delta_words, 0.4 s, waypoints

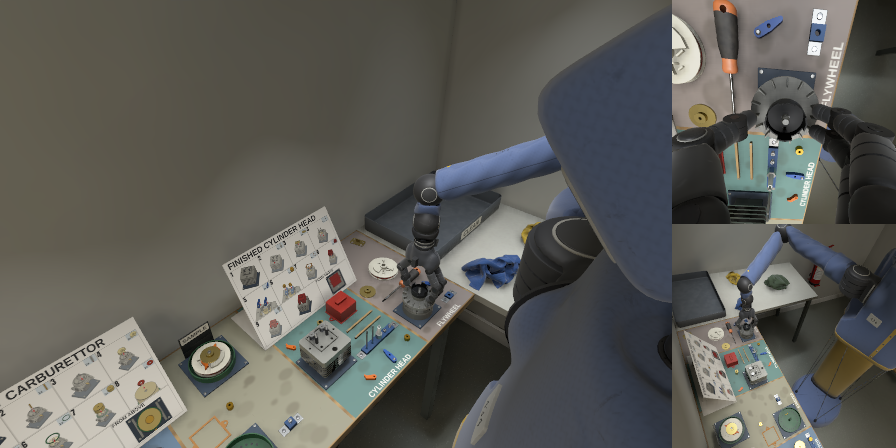R 238 937 932, 1 100 0, 73 -1 -68, 71, tips 0 -48 176, 15 46 178, -15 46 178. Camera 1042, -2 59 81, 100 3 0

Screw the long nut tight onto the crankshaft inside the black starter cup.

R left 46 up 41 near 13 tipaway 2 ccw 6 tipleft 1 close 28t500516500i500485500m500484500
